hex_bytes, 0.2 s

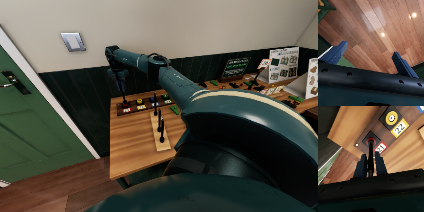R -233 352 587, -1 100 -1, 95 1 -33, 19. L -473 284 -277, -1 100 0, -50 0 -86, 110. Base. Head -53 40. Camera 505, 0 64 77, 100 0 0

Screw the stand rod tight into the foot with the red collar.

8007FF8007EC80025FD32800800800800800800000800800800800800
